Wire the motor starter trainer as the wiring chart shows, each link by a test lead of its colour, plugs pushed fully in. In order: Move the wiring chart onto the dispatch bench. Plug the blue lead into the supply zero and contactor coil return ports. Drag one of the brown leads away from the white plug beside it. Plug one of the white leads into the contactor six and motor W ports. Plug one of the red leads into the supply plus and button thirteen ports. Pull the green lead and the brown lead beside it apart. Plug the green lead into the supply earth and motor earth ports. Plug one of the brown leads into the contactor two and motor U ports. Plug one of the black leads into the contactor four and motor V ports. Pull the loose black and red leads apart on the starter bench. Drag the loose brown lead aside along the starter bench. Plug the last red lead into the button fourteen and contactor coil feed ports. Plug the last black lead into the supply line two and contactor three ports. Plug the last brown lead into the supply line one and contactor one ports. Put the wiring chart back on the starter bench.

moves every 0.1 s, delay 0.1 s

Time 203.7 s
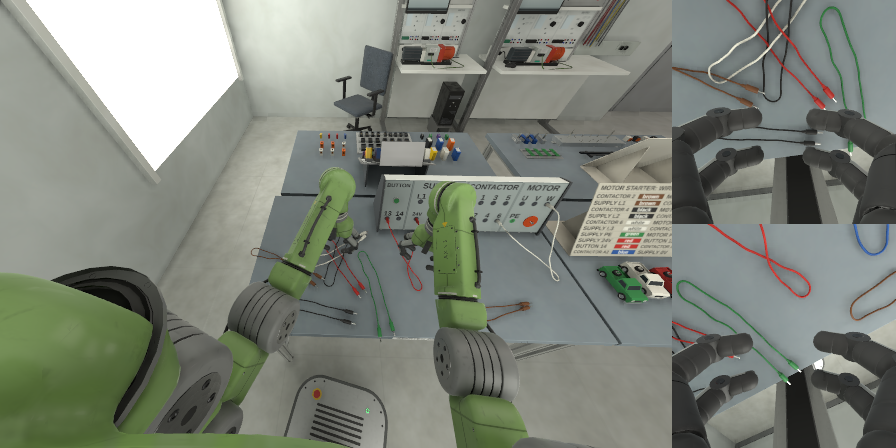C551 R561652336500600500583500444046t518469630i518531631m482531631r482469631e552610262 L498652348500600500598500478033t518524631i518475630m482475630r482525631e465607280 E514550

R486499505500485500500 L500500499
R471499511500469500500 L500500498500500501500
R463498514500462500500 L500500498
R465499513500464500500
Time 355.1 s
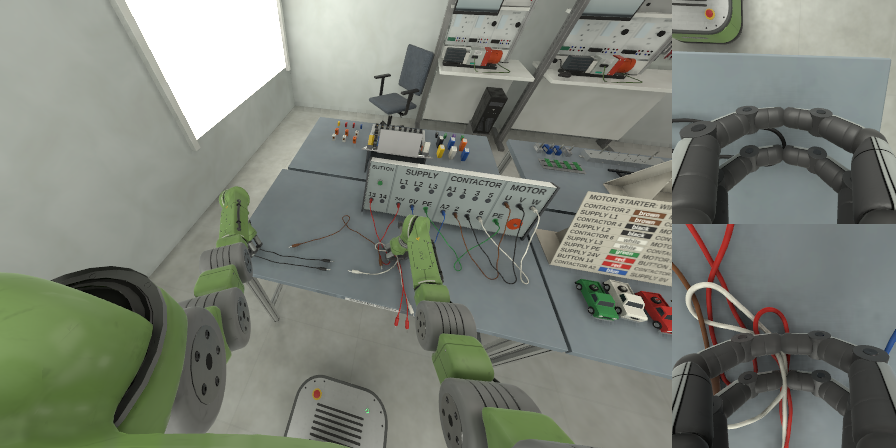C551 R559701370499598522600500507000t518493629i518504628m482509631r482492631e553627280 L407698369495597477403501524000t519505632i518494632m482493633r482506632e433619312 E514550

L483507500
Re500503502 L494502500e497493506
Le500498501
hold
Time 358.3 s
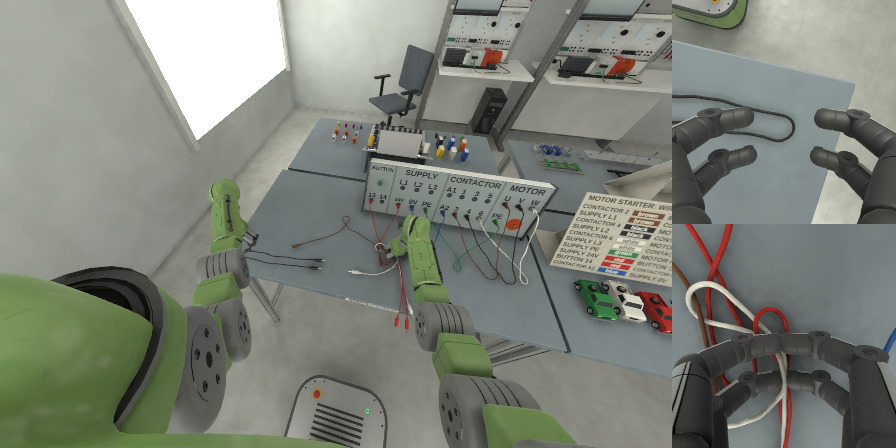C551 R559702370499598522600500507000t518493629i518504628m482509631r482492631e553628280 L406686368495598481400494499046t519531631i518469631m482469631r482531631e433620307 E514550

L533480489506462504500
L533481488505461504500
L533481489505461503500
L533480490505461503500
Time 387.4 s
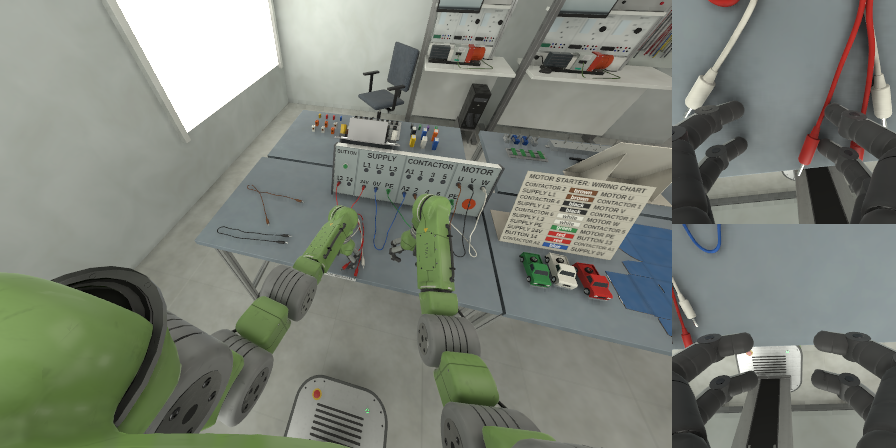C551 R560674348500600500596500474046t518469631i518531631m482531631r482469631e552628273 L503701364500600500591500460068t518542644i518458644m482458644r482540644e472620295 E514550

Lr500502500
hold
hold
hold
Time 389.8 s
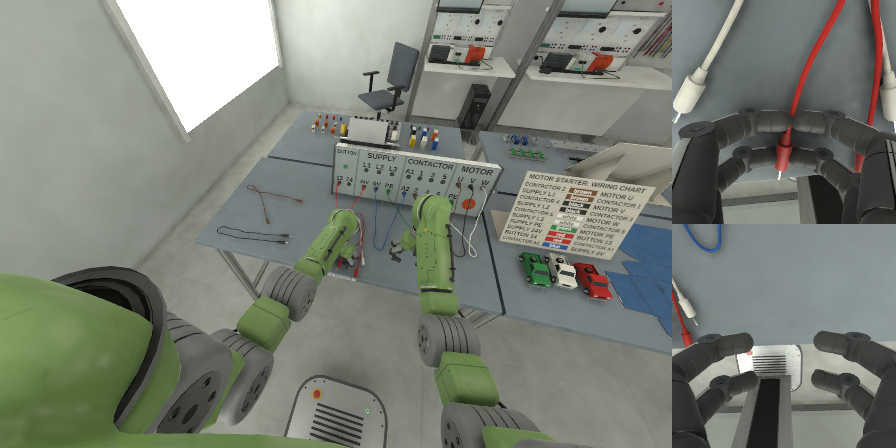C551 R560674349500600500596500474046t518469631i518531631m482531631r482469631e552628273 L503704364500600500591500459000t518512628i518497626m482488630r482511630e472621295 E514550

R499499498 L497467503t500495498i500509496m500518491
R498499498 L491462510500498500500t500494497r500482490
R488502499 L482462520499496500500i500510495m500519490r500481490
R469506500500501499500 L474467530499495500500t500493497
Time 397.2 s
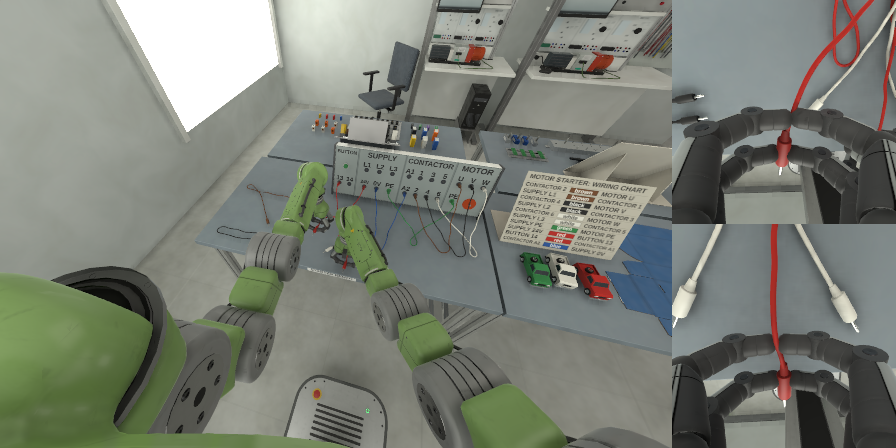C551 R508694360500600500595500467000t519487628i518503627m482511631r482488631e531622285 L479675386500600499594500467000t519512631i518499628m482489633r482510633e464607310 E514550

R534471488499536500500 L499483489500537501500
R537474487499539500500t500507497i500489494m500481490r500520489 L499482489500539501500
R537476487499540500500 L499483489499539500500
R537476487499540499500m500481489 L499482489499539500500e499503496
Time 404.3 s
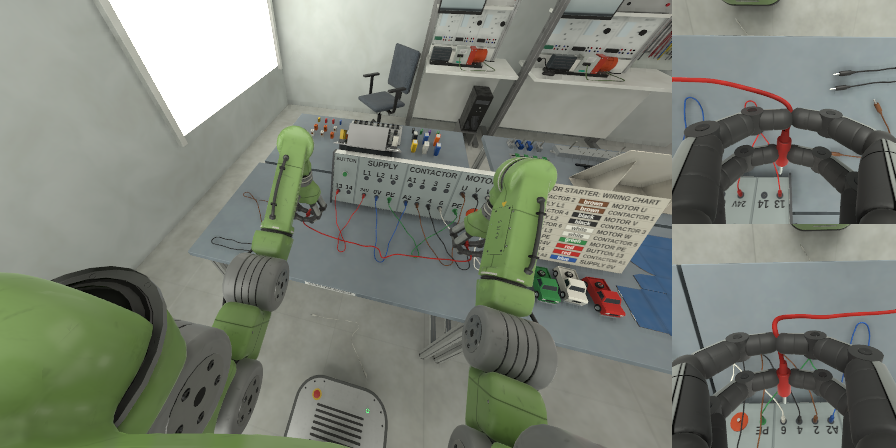C551 R589636334500600500403500525000t519489630i518501629m482510633r482488633e563602266 L475636364500600500404500527000t518512631i518499629m482489633r482510633e460602293 E514550

Ri500489493 B509501500
B508501500
B507501500
B505501500
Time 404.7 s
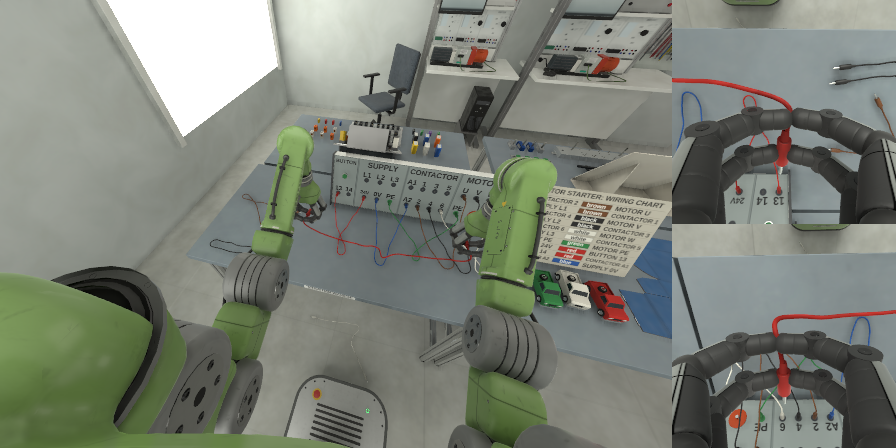C551 R589636334500600500403500525000t519490629i518500628m482510633r482488633e563602266 L475636364500600500404500527000t518511631i518499629m482489633r482510633e460602293 E514550

B504501500
B503501500
B502500500
hold
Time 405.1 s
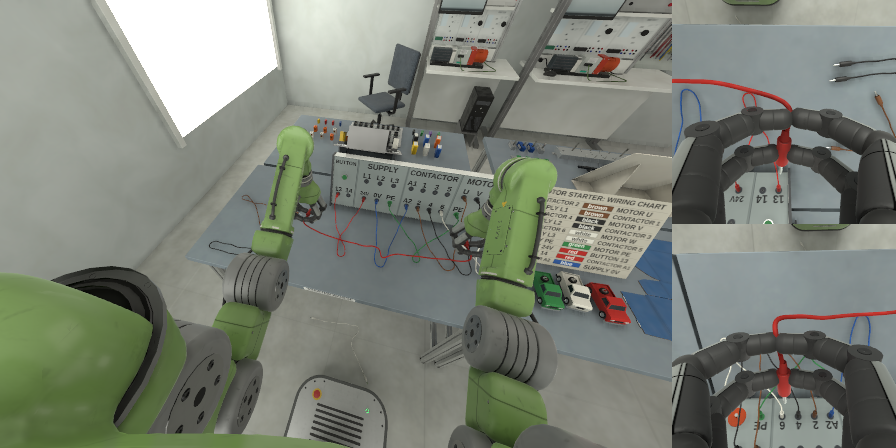C551 R589636334500600500403500525000t519490629i518501628m482510633r482488633e563601266 L475636364500600500404500527000t519511631i518499629m482489633r482510633e460602293 E514550

B501500500
hold
B502500500
B502501501
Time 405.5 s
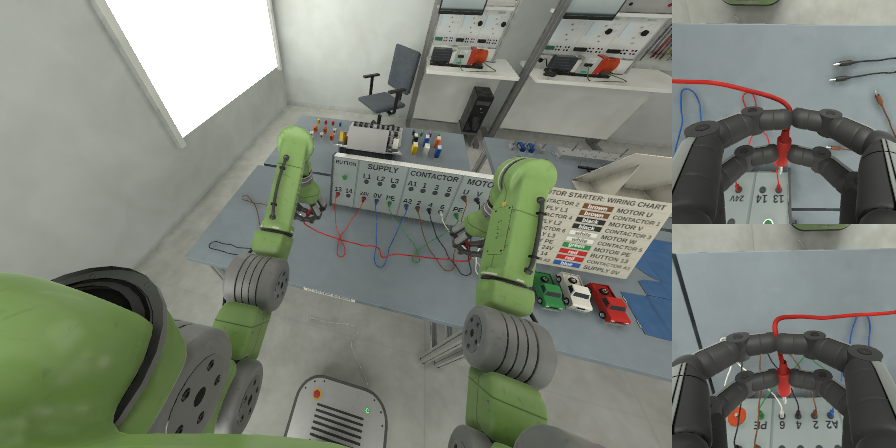C551 R588636334500600500403500525000t519489630i518501629m482510633r482488633e563602266 L475636364500600500404500527000t519511631i518499629m482489633r482510633e460602293 E514550

Ri500488492 B503501501
B504501500
Rt499509494 B505500500
B505501500
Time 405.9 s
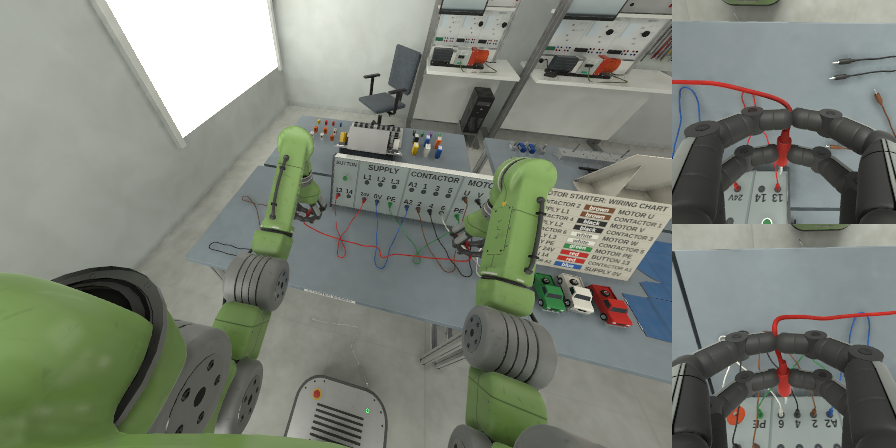C551 R589636334500600500403500525000t519489630i518502629m482510633r482488633e563602266 L475636364500600500404500527000t519511631i518499629m482489633r482510633e461602293 E514550

B505501500
B506501500
B507501500
B508501500
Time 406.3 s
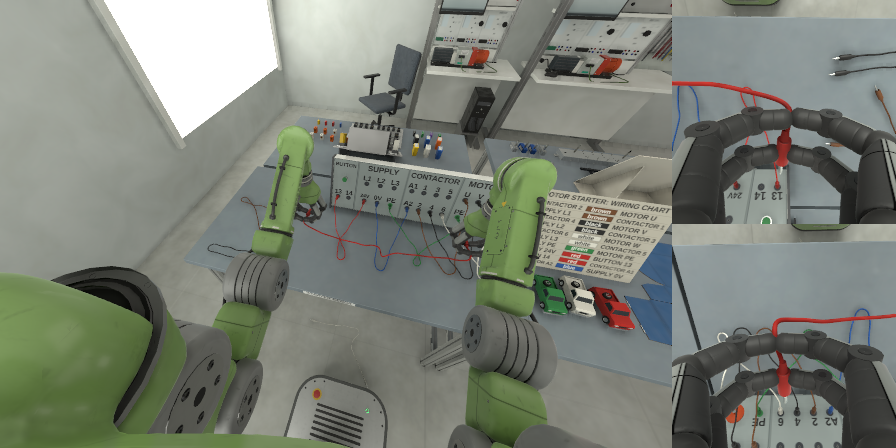C551 R589636334500600500403500525000t518489630i518501629m482510633r482488633e563602266 L475636364500600500404500527000t519511631i518499629m482489633r482510633e460602293 E514550

B508501500
B508501500
B509502500
B509502500
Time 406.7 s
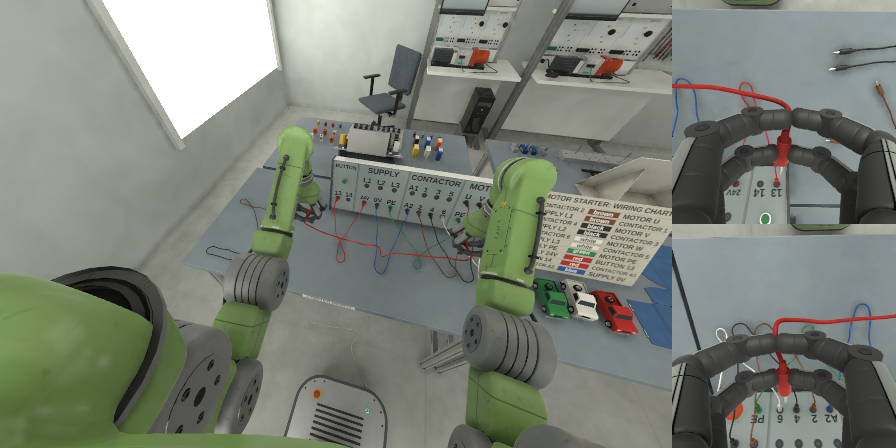C551 R589636334500600500403500525000t518489630i518501629m482510633r482488633e563602266 L475636364500600500404500527000t519511631i518499629m482489633r482510633e460602293 E514550

B510502500
B510501500
B510502500
B510502501
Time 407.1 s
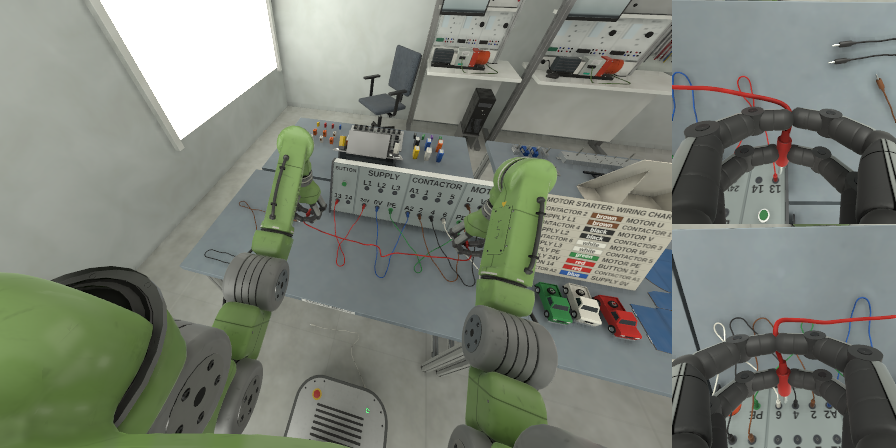C551 R589636334500600500403500525000t518489630i518501629m482510633r482488633e563602266 L475636364500600500404500527000t519512632i518499628m482489633r482510633e461602293 E514550

B511502501
B511501500
B511502500
B511502500
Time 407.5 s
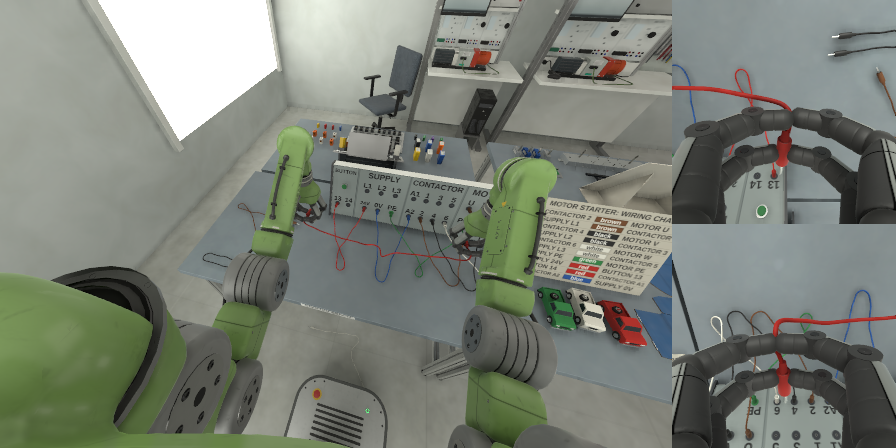C551 R589636334500600500403500525000t518489630i518501629m482510633r482488633e563602266 L475636364500600500404500527000t519512632i518499628m482489633r482510633e460602293 E514550

B512502500
B512502500
B511502500
B511502500
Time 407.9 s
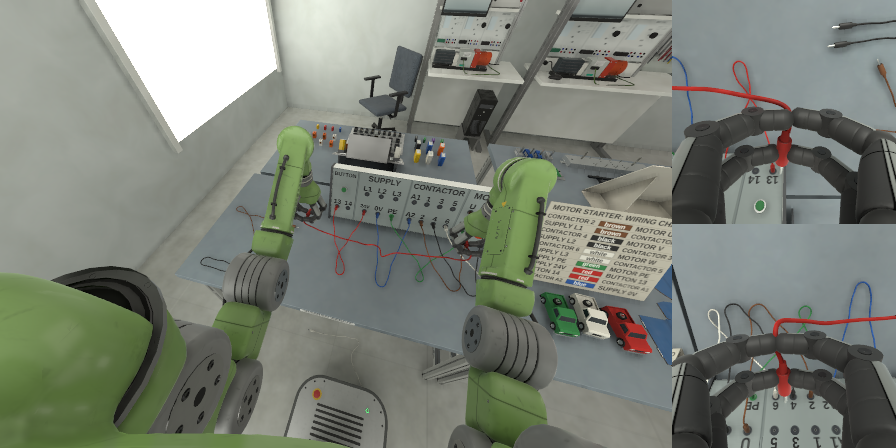C551 R589636334500600500403500525000t518489630i518501629m482510633r482488633e563602266 L475636364500600500404500527000t519512632i518499628m482489633r482510633e460602293 E514550

B511501500
B511501500
B510502500
Rt501508495 B511502501
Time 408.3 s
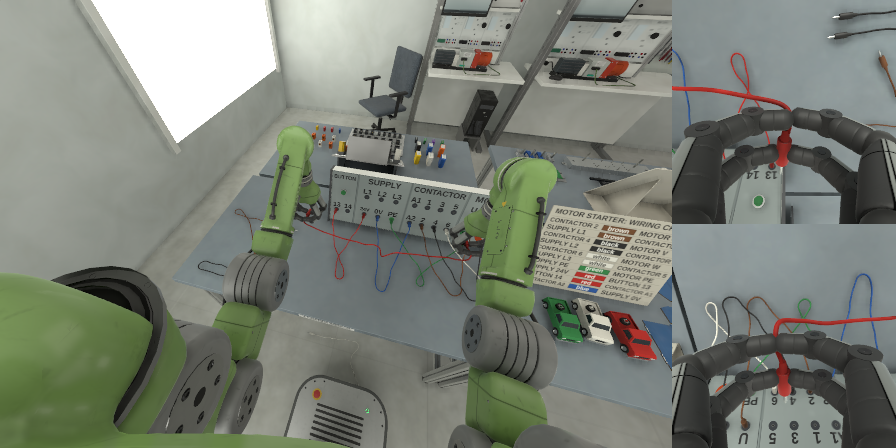C551 R589636334500600500403500525000t518489630i518501629m482510633r482488633e563602266 L475636364500600500404500527000t519512632i518499628m482489633r482510633e461602293 E514550

B512502502
B512502503
B512502503
B512502502
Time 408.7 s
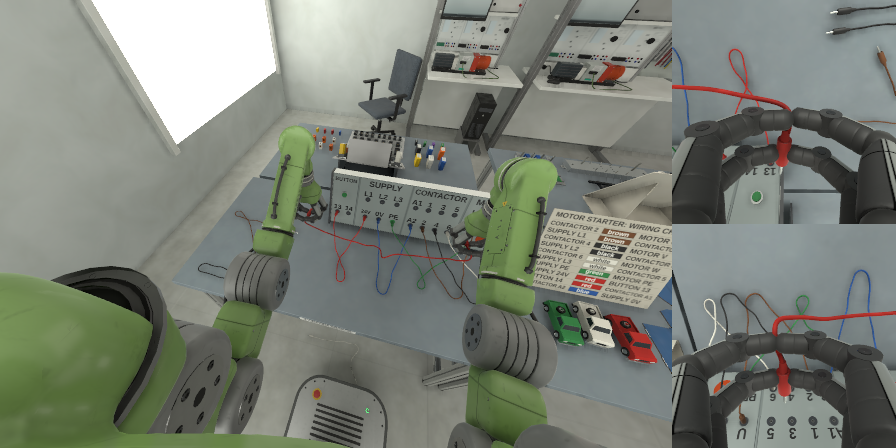C551 R590636335500600500403500525000t519489630i518501629m482510633r482488633e567602269 L476636365501600501404501527000t519512632i518499628m482489633r482510633e464602296 E514550

B511502501
Lm500522486 B509502501
B508501500
B506500499
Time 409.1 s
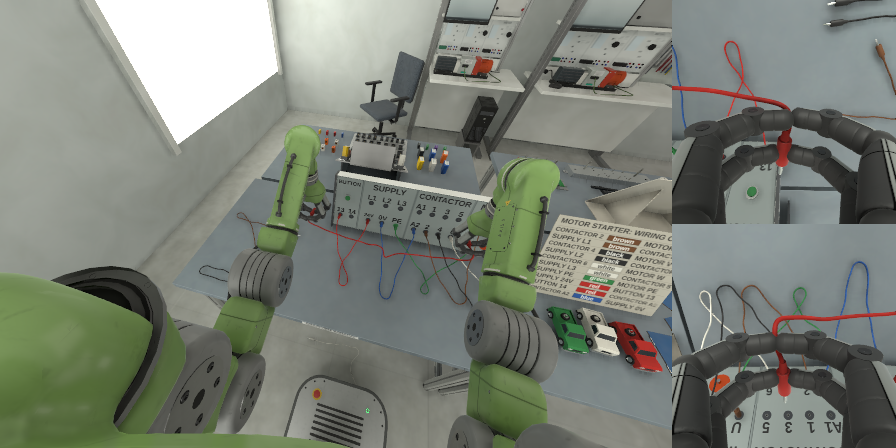C550 R594636337500600500403500525000t519489630i518501629m482510633r482488633e572603272 L480636367501600500404501527000t518512632i518499628m482489633r482510633e470602298 E514550

B505499500
B505498501
Li500511494 B504498500
B503499500
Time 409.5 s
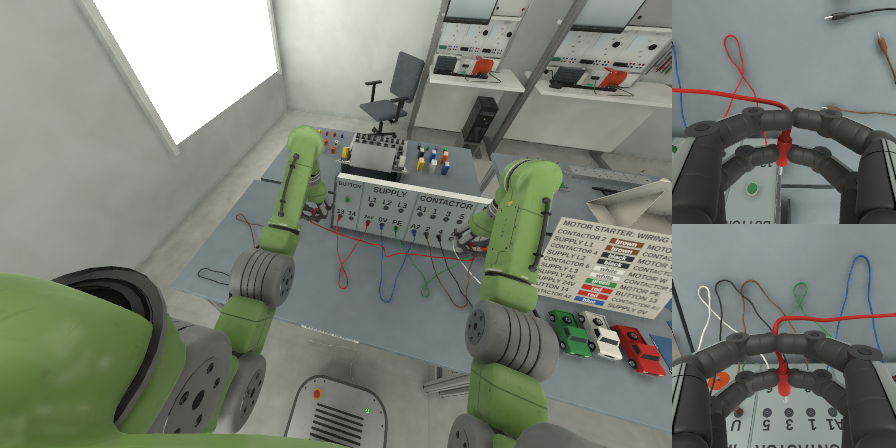C550 R595636337500600500403500525000t519489630i518501629m482510633r482488633e573603272 L481636367500600500404500527000t518512632i518499628m482489633r482511633e470602299 E514550

R503504504 B502501499
B501502499
Lr500477486 B500503499
B500503499
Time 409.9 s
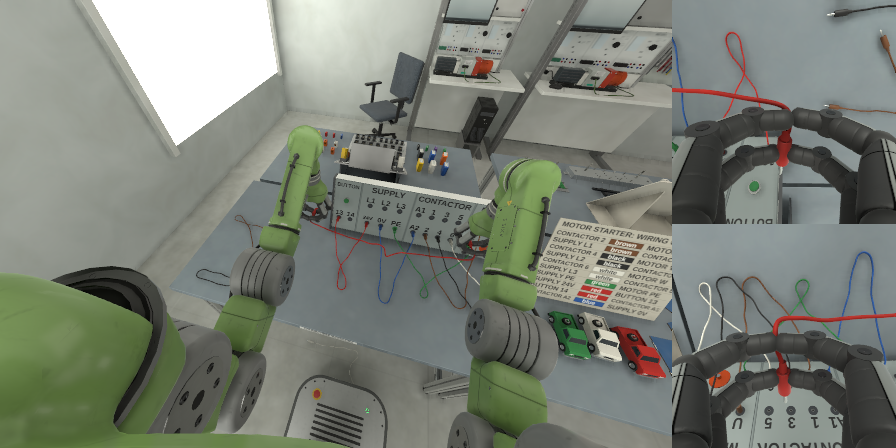C550 R595636337500600500403500525000t519489630i518501629m482510633r482488633e572603273 L481636367500600500404500527000t518512632i518499628m482489633r482511634e469602300 E514550

hold
B504503500
B515504500
B528505500
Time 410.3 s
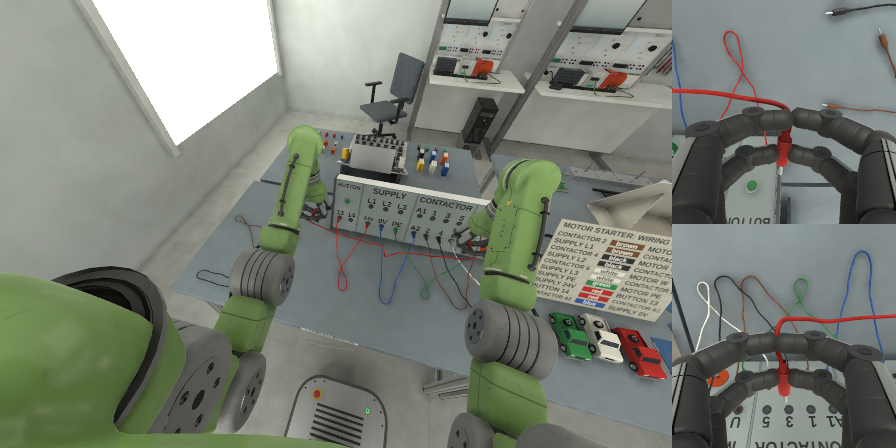C550 R595636338500600500403500525000t519489630i518501629m482510633r482488633e573603274 L481636368500600501404500527000t518512632i518499628m482489633r482511634e470602300 E514550

B537506501
B540507501
B538505501
B528503500
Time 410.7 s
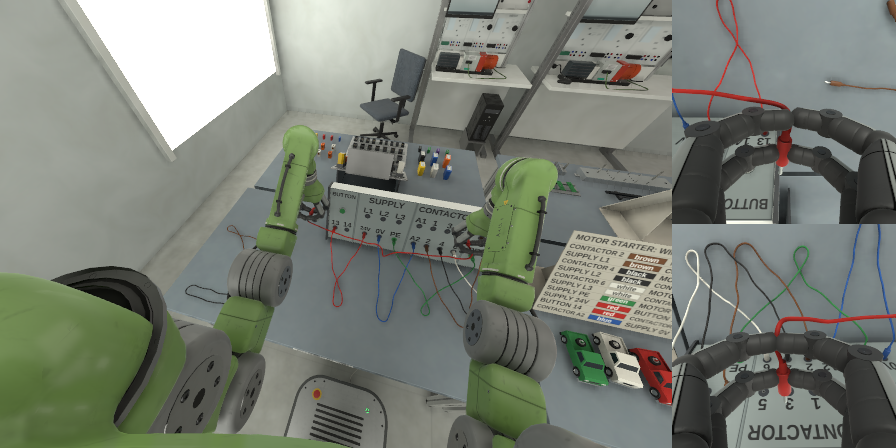C551 R589639335499600499403499525000t519489630i518501629m482510633r482488633e561602265 L475637365499600499404499527000t518512632i518499628m482489633r482511634e458601291 E514550

R486488484 B514502500
hold
hold
Rm500479487
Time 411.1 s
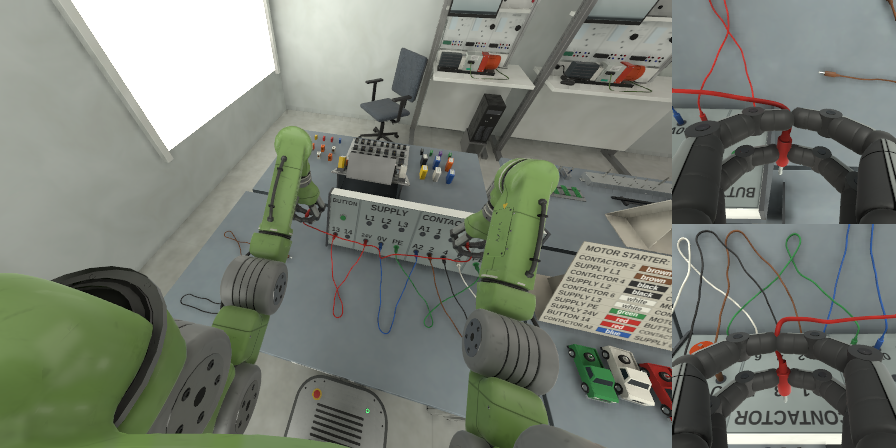C551 R589635333501600500403501525000t519490630i518501629m482510633r482488633e564601265 L475636363501600501404501527000t518512632i518500628m482489633r482511634e462601291 E514550

hold
hold
hold
hold
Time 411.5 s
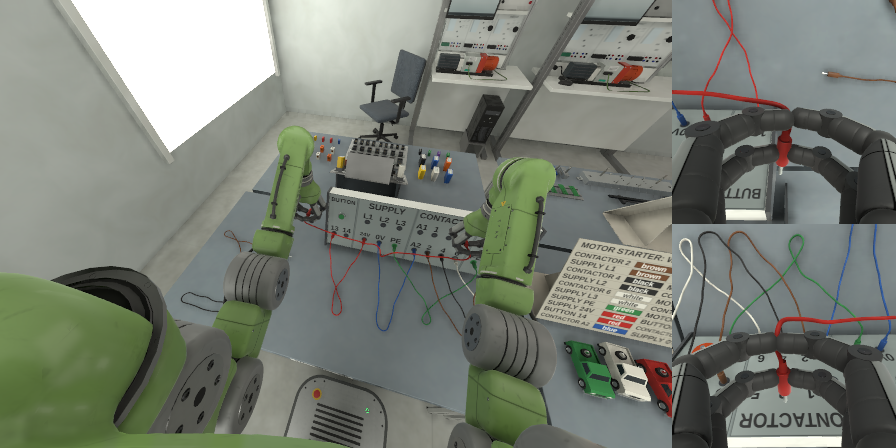C551 R588637334500600499403500525000t519490630i518501629m482510633r482488633e562602266 L474636364500600500404500527000t518512632i518500628m482489633r482511634e459602293 E514550

hold
hold
hold
hold
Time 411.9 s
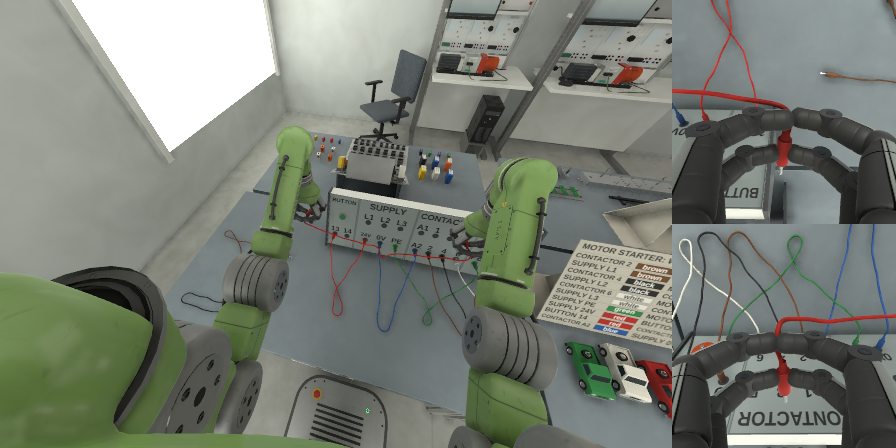C551 R589636334500600500403500525000t519490630i518501629m482510633r482488633e563602267 L475636364500600501404500527000t518512632i518500628m482489633r482511634e461602294 E514550

R480516508494500502500 L515522499498500502500
R457530513489501503500e487498517 L529542495496500504500m500522486e513516498
R445537515486501503500e484495522 L534552492496501505500e516515497
R448533512488501503500e485496524 L533551491497501505500i500511494
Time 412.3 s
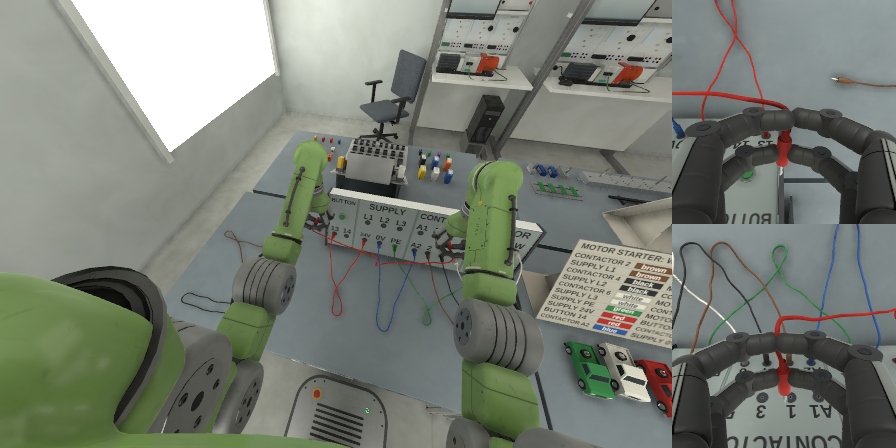C551 R577645337497599489403500525000t519490630i518501629m482510633r482489633e560603270 L482648362496600496404497527000t519512632i518500627m482489633r482510634e463606293 E514550

R466521505492500502500e491499517 L534552489497500504500e510517501
L534550491497500504500
R499498498501500501500 L531545497497501504500t500490493
R501500498 L527541504498500503500
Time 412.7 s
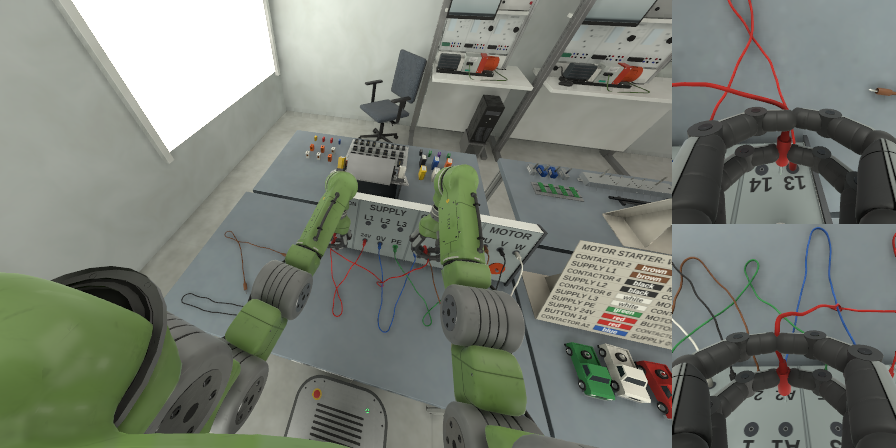C551 R566652339495598479403501525000t519490630i518501629m482510633r482489633e557601276 L496670359489599490404492528000t519511632i518501627m482489634r482510634e471612293 E514550

L520531513500500501500
Re501499502 L511522518m500523486e511508520
L504511514
hold
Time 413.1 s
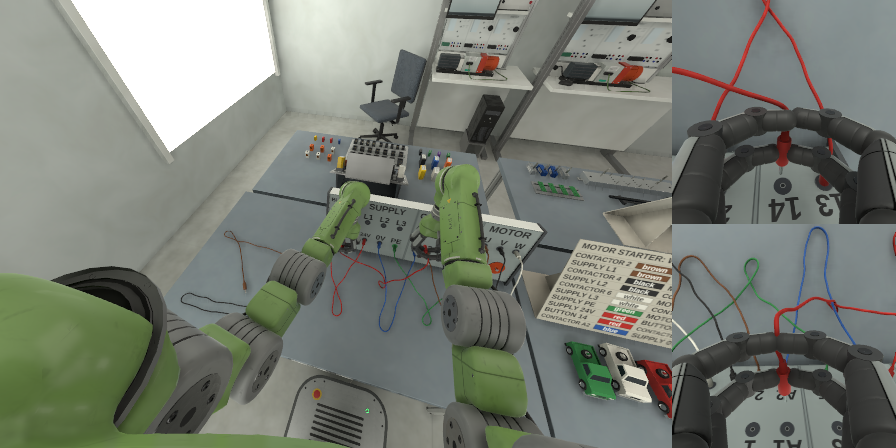C551 R566651339494598480403500525000t519490630i518501629m482510633r482489633e556599276 L503681365487598488405490528000t519511632i518501627m482489634r482510634e476613302 E514550

hold
hold
hold
hold
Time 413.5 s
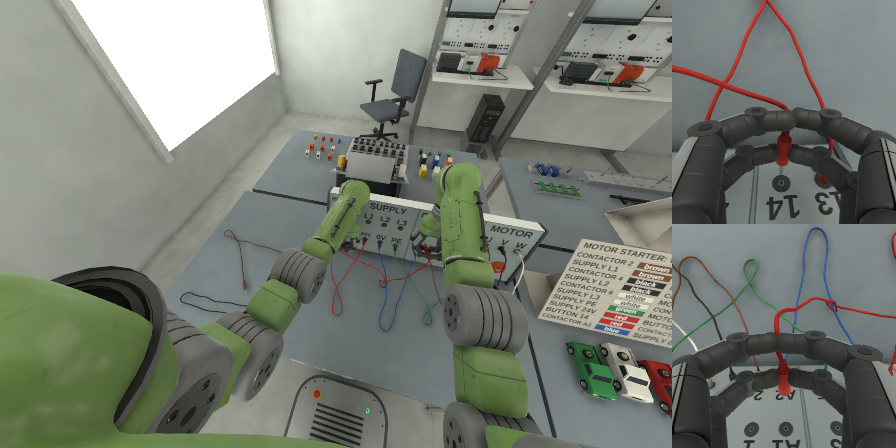C551 R566651339495598480403500526000t519490630i518501629m482510633r482489633e556599276 L503680366487599489404491528000t519511632i518501627m482489634r482510634e477614303 E514550

R501500500 L500500500
L500500501
L500499500
R499499499
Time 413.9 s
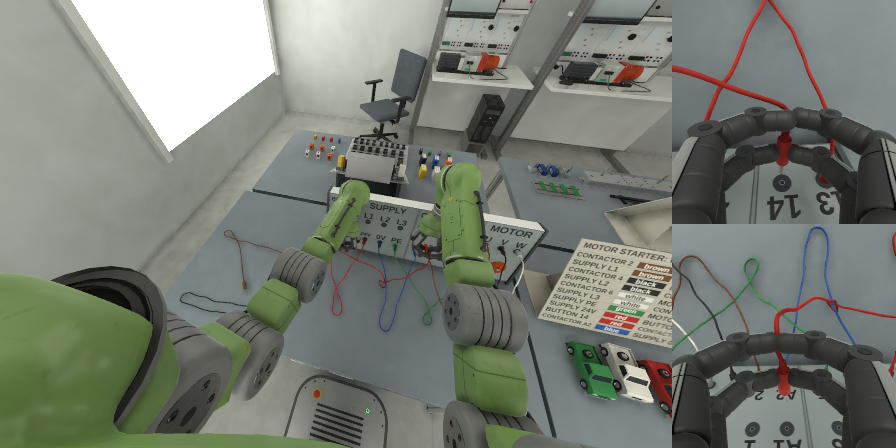C551 R566651339494598480403500526000t519490630i518501629m482510633r482489633e556599276 L503681366487599489404491528000t519511632i518501627m482489634r482510634e477614303 E514550

Lt500489492
hold
hold
L501502503501498500500
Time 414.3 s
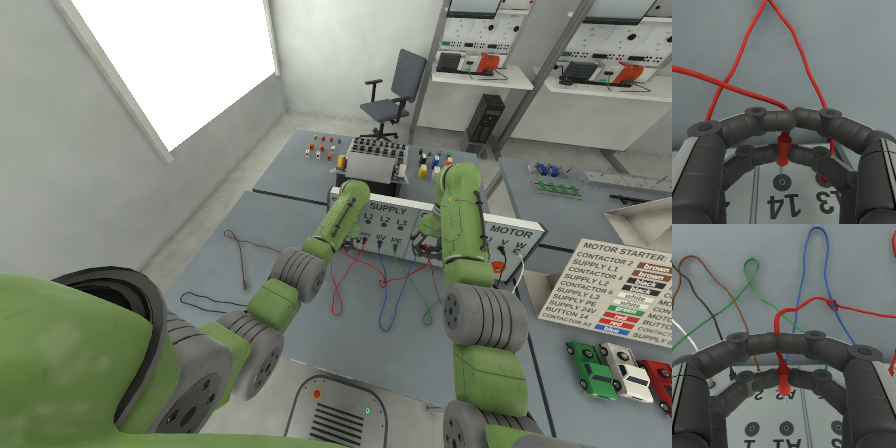C551 R566651340494598480403500526000t519490630i518501629m482510633r482489633e556599276 L503681366487599489404491528000t519511632i518501627m482489634r482510634e477614303 E514550

L503505507502495500500
L503506509502495500500
L503505508502496500500
L502504506502497500500
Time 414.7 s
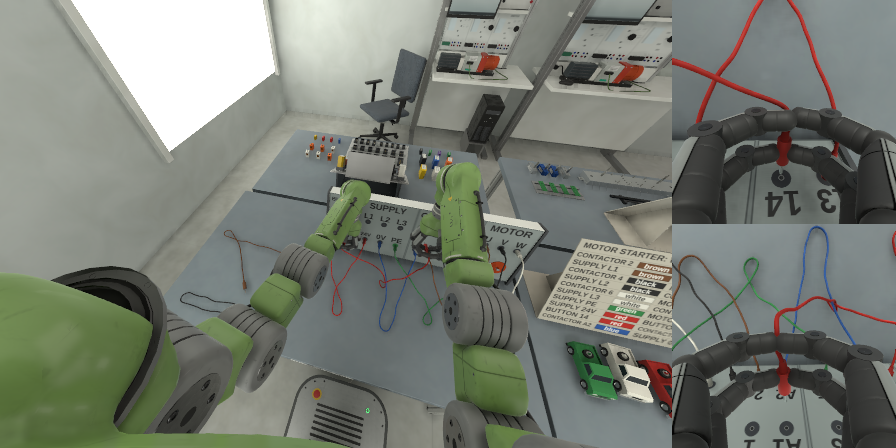C551 R566651340494598480403500526000t519490630i518501629m482510633r482489633e556599276 L504683369488599490403490523000t519511632i518501627m482489634r482510634e478613305 E514550

L501504504
L500503503
L500502503
L500498504
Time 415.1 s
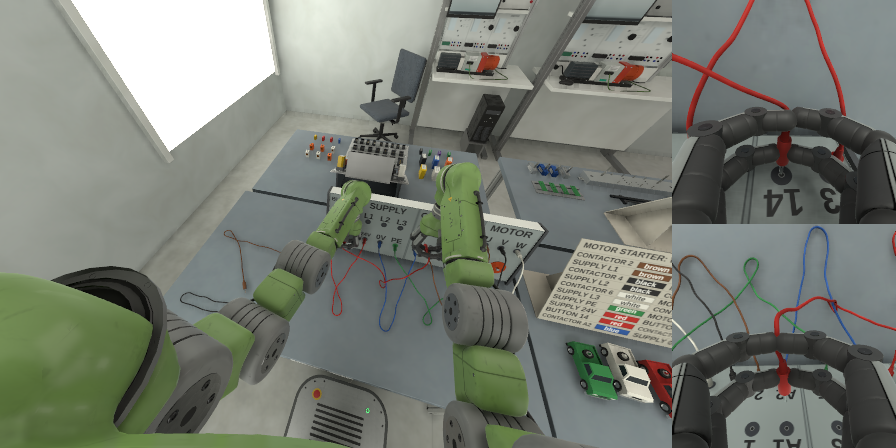C551 R566651340494598480403500526000t519490630i518501629m482510633r482489633e556599276 L505685371488599491403490520000t519511632i518501627m482489634r482511634e479613307 E514550

L501497503
L501494504
L501494504r500476485
L501495503
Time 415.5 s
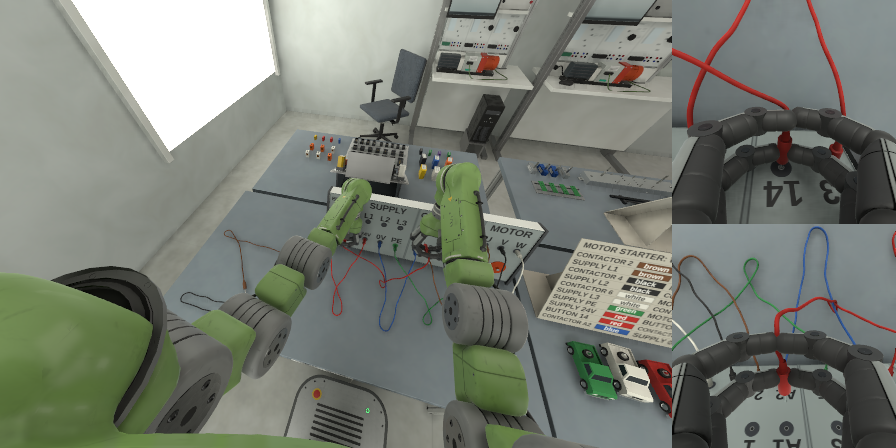C551 R566651340494598480403500526000t519490630i518501629m482510633r482489633e556599276 L505684373488599491403490521000t519511632i518501627m482489635r482511634e480611309 E514550

hold
Li500510495m500524484
hold
hold
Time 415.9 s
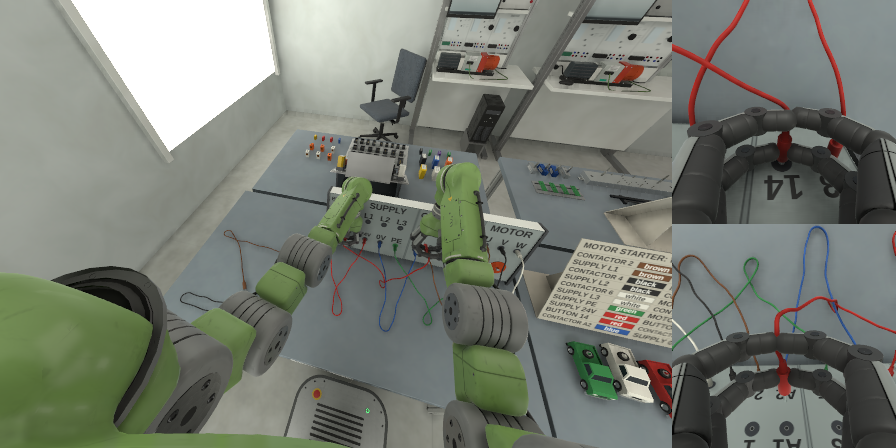C551 R566651340494598480403500526000t519490630i518501629m482510633r482489633e556599276 L506683374488599491403490521000t519511632i518501627m482489635r482510635e480610310 E514550

L500499501
L501500503500500500500
L501500504
L501500505
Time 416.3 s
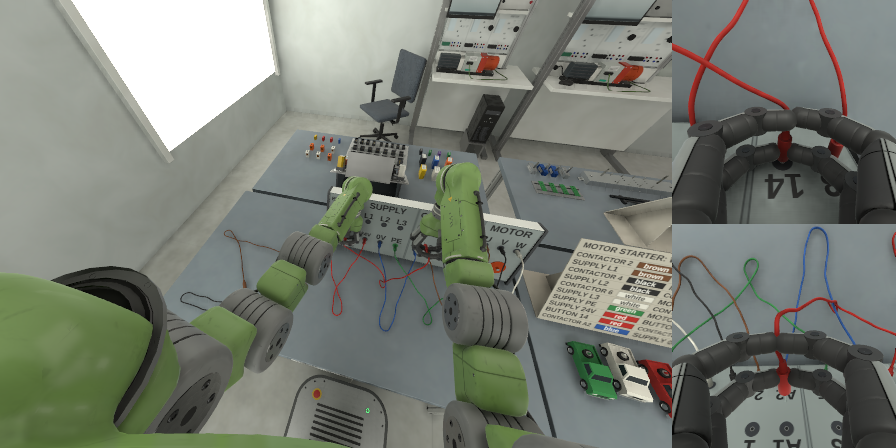C551 R566651340494598480403500526000t519490630i518501629m482510633r482489633e556599277 L506684375488599491403490521000t519511632i518501627m482489635r482511635e481610311 E514550

R500500500 L501500507t500489492i500511494
L501500508
L501499506501500500500
hold
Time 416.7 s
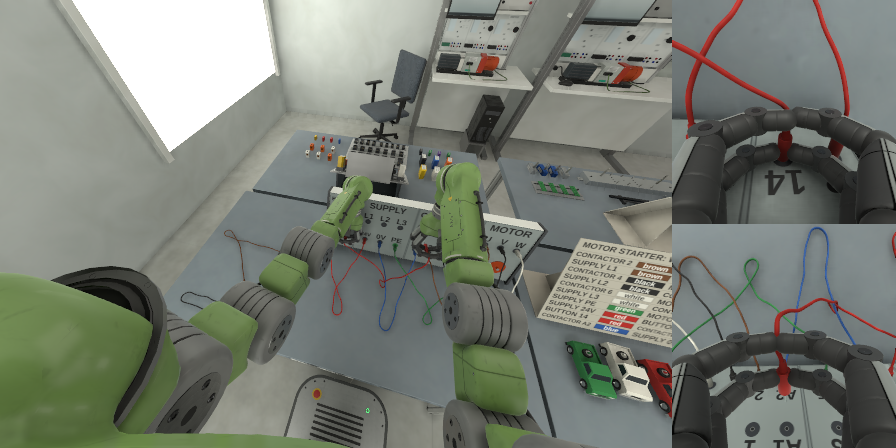C551 R566651340494598480403500526000t519490630i518501629m482510633r482489633e557599277 L506684377487599491403490521000t519511632i518501627m482489635r482511635e482608314 E514550

Lr500475483
hold
hold
L500499501t499490493i500509495m500522485r500477485
L500499499500500500500t499496496i500499499m500512490r500487490
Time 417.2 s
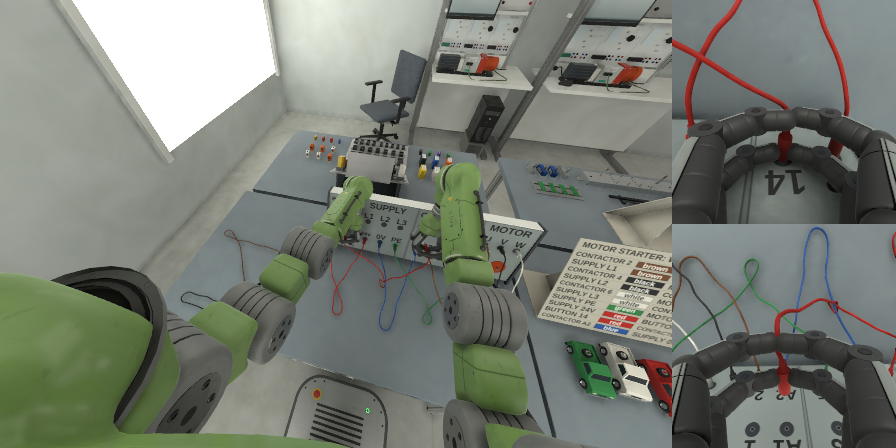C551 R566651340494598480403500526000t519490630i518501629m482510633r482489633e557599278 L506684377487599491403489521000t519511632i518501627m482489635r482511636e482608314 E514550

L500499498t500504499i500487502m500499494r500501494
L500497498t500507500i500482503m500493495r500506495
L500488498i500481504m500493496r500507496
R500499498 L499479496t500503500m500494500
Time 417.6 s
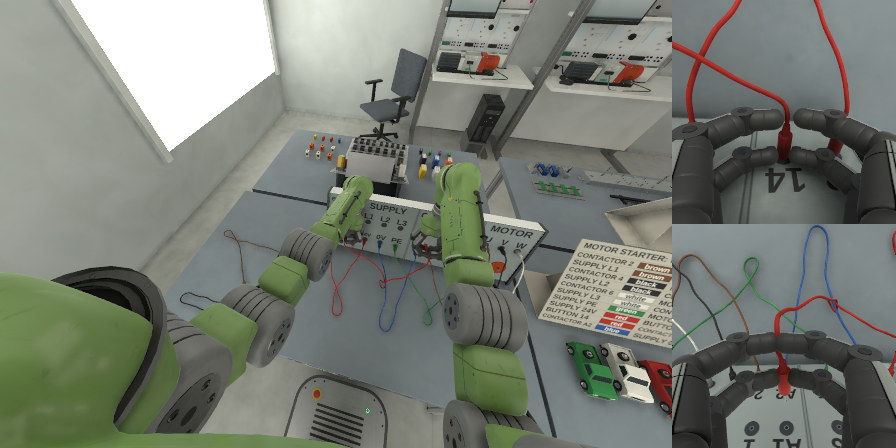C551 R566651340494598480403500526000t519490630i518501629m482510633r482489633e556599276 L506683376487599491403489521011t518516631i518488629m482486630r482514630e481609312 E514550

R500500501 L497468492t500501499i500496501r500503500
R501503506 L496461486i500501500m500500501r500500501
R504509518 L494456480
R507515529 L492454474498501500500i500501500
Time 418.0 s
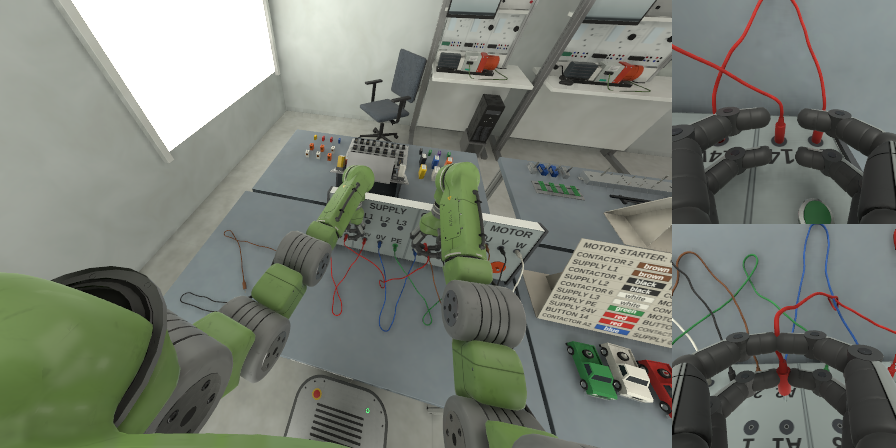C551 R567652342494598480403500526000t519490630i518501629m482510633r482489633e557599278 L505669372488599492403490521020t518518631i518482631m482482631r482518630e480606309 E514550

R507517531 L488457464497504500500
R506516525 L486462459496506500500
R503509513 L490476470496505501500
R501502503 L495490486
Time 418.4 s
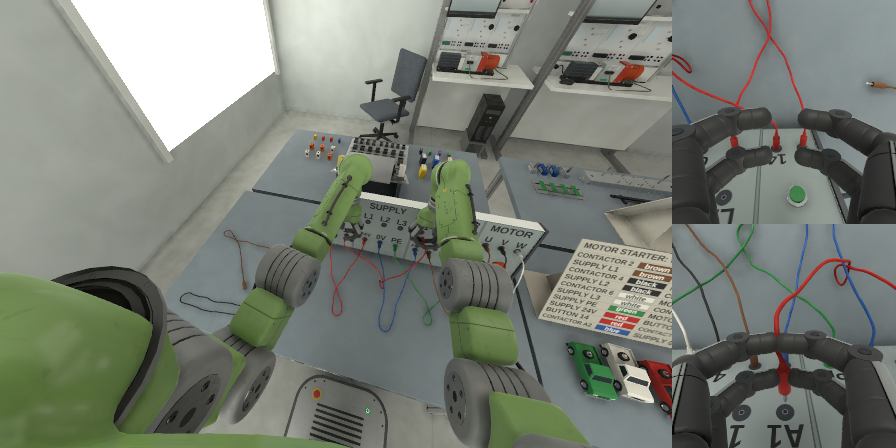C551 R570659353494597478403500525000t519490629i518501629m482510633r482489633e559601289 L501652358488599491404491527019t518518631i518482631m482483631r482517631e474601296 E514550

hold
L500500499
hold
R500501502502501499500r500522486
